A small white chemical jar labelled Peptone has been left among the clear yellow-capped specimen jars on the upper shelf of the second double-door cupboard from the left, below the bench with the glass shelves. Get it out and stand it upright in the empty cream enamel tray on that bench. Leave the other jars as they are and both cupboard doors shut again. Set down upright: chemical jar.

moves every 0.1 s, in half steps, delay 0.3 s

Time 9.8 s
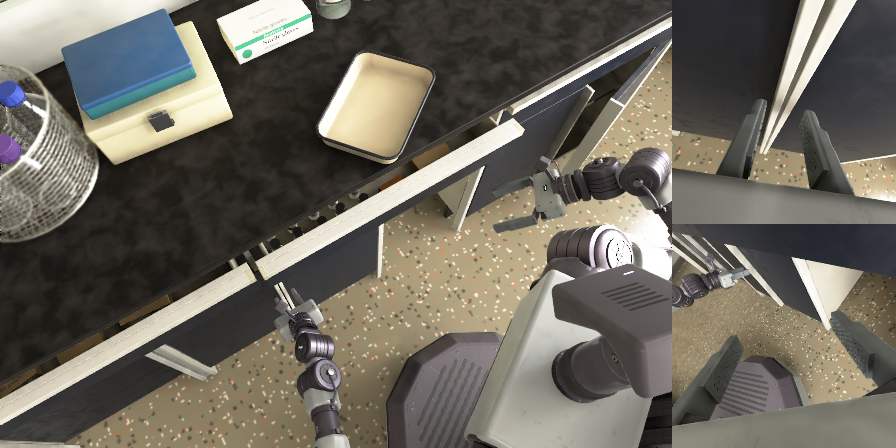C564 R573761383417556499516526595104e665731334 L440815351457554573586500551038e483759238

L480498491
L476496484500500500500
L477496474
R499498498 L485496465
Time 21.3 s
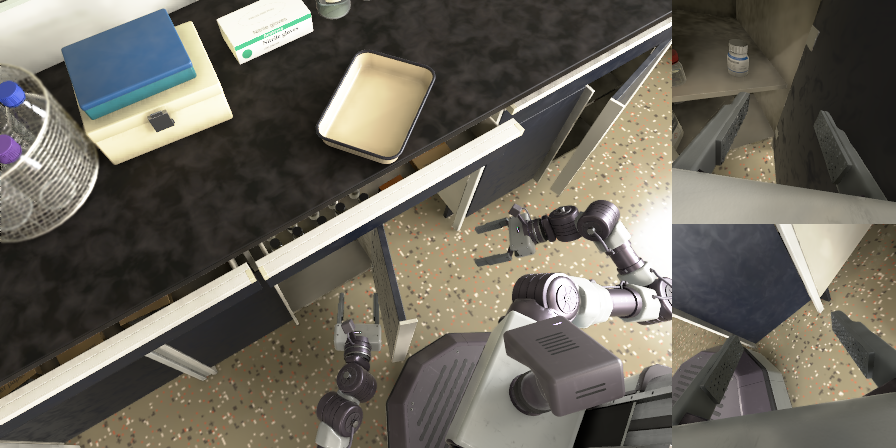C564 R573817383417556499516526595104e665786334 L492801346503527596600500497075e466797219

R499508498e500510500
R499506498
hold
R502500499
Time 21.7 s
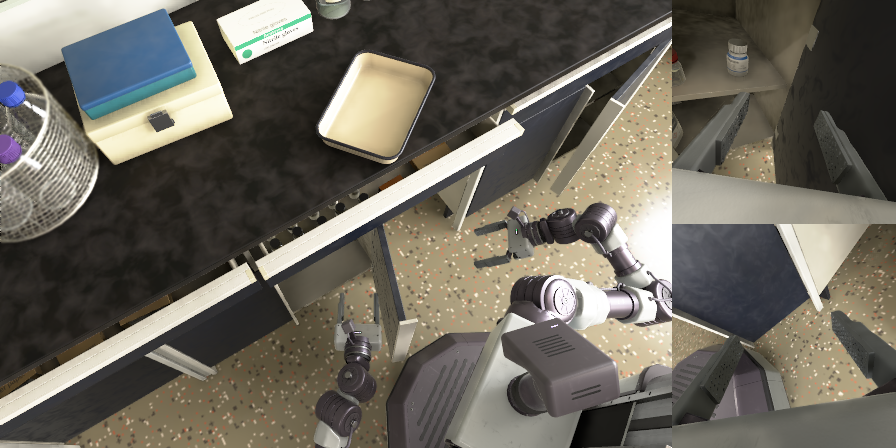C564 R573820383417556499516526595104e665790334 L492801346503528596600500497075e464798220

hold
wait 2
L497504507497498499497
L491506515493498500500
L483514534486496500500
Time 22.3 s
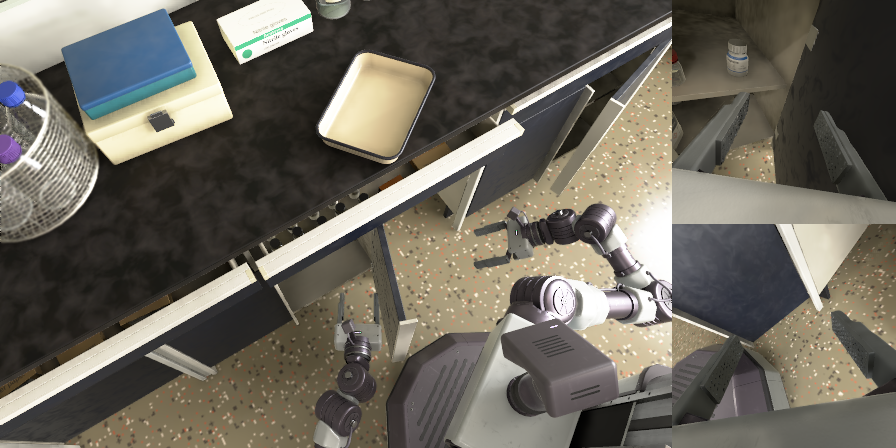C564 R573821383417556499516526595104e665791334 L492801346503528596600500497075e464798220

L476520548479496501500
L467528565474494500500
L461532574472492501500
L457534578472490501500
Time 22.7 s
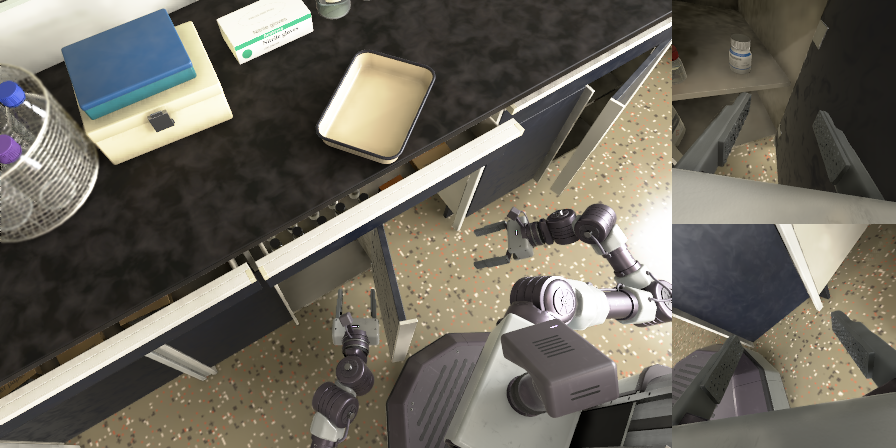C564 R573821383417556499516526595104e665791334 L490803350501533594600499499072e462796225

L457532578476490499500
L457530576480490498500
L461528574486490500500
L462526571491490501500
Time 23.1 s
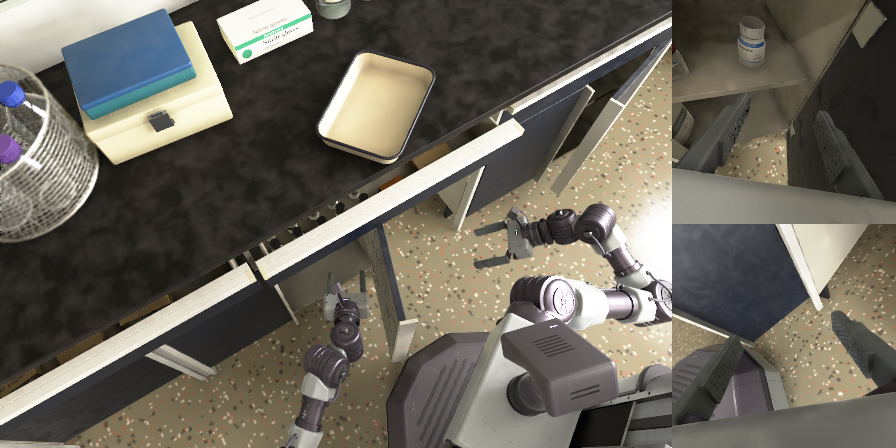C564 R573821383417556499516526595104e665791334 L482810365496549587600500504072e457787244

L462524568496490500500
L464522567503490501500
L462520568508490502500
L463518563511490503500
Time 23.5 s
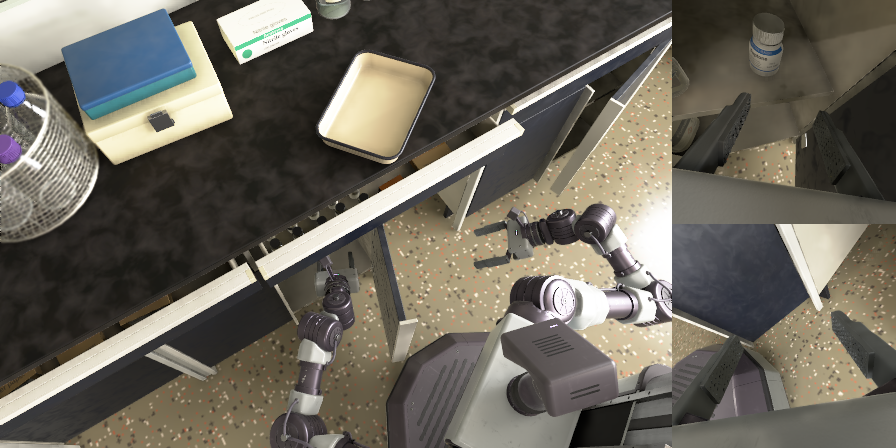C564 R574821383417556499516526595104e665791333 L475815379492557582599499511072e459782260

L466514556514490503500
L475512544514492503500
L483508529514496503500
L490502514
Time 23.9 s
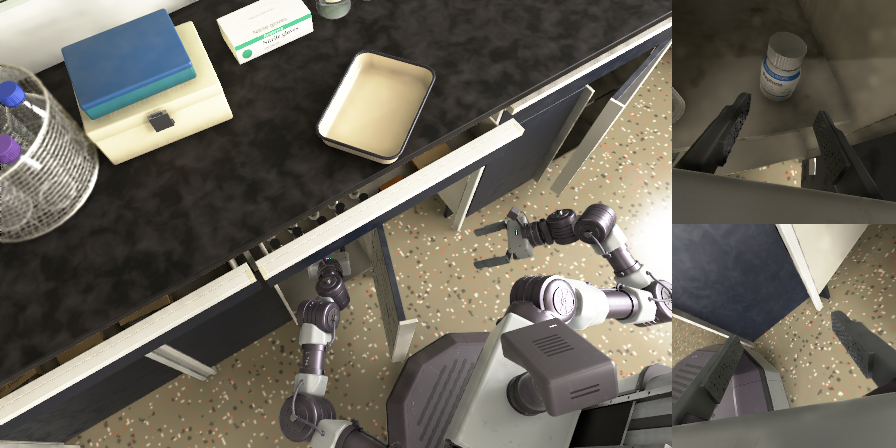C564 R573821383417556499516526595104e665791333 L468819392486554583599500517072e464783269

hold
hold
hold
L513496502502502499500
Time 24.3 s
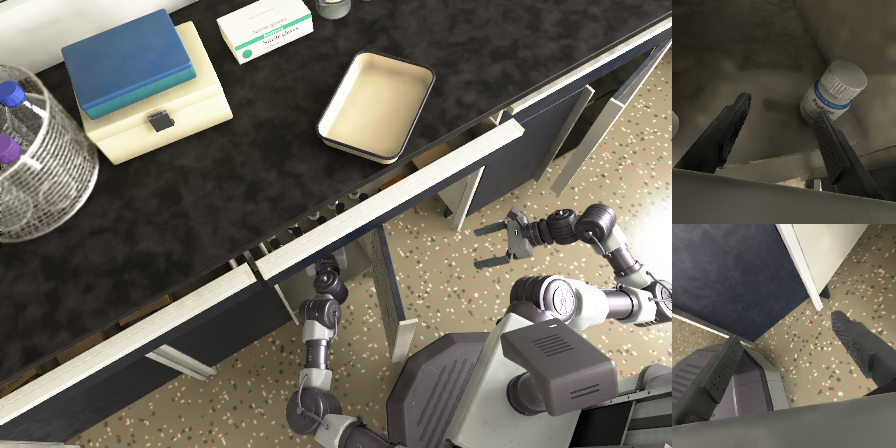C564 R573821383417556499516526595104e665791333 L464821397483548586598500519072e467786272

L525496503503508501500
L547496508503516501500
L557498509504520502500
L557496509504518500500
L541498505503514501500
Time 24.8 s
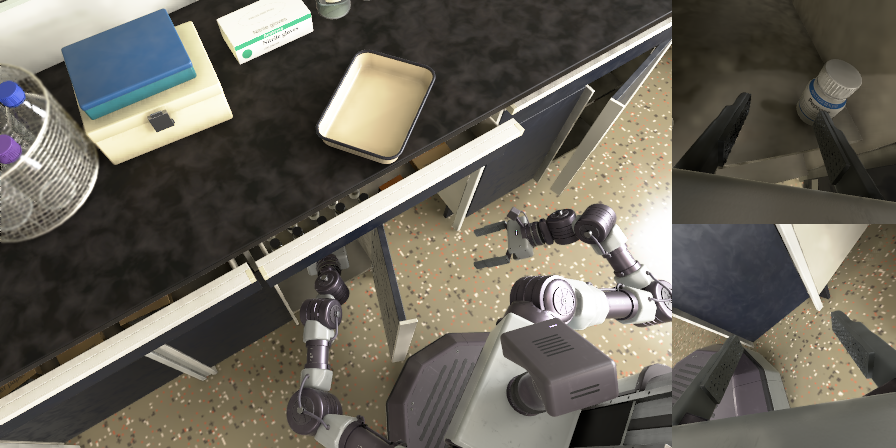C564 R573821383417556499516526595104e665791333 L467821398485547587598499517072e467786272

L522496501
hold
hold
hold
